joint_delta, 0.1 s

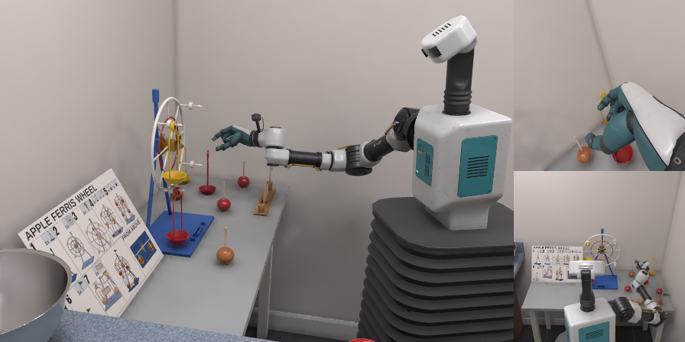R joints 13 53 89 -12 -40 125, 582 -602 228, 88 -3 -47, 13 -95 30, 30, tips 15 15 124, 15 78 126, 6 43 74, -10 40 66, -22 40 59. Torso joints 258. Base. Camera 740 1114 738, -17 -93 -34, -99 16 4

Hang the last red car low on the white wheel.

R487514415502544664499t500500500i500500500m500500499r500501500l500500500 B500500500
